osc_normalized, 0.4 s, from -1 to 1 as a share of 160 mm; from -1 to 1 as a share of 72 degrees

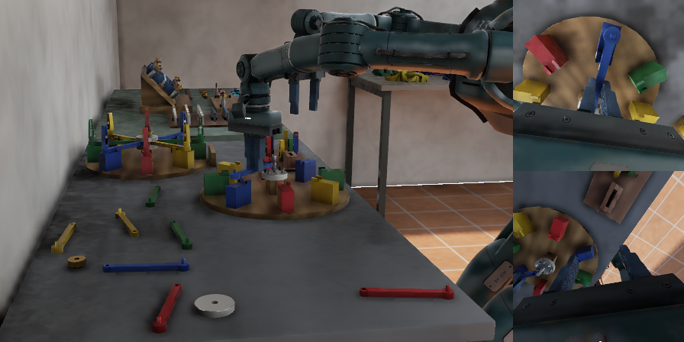R 499 -235 178, 1 0 -100, -46 -89 0, 69. L 564 30 88, -1 0 -100, 92 -40 -1, 11. Base. Camera 256 1394 427, 21 -95 -24, -98 -22 0

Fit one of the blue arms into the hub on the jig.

[0.000, 0.000, 0.000, 0.000, 0.000, 0.000, -0.26, -0.002, 0.006, -0.072, 0.002, -0.006, -0.001, 1.00, 0.000, 0.000, 0.000]
